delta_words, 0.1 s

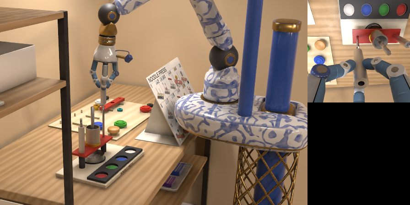R -167 450 1556, -8 100 1, -80 -6 -59, 14, tips 0 -14 146, 14 7 146, -13 8 145. Base. Camera 725, 1 31 95, 100 -3 0

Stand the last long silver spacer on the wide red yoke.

R down 1 away 1 tipnear 1 close 14t500515492i480488487m517492491 B500500500
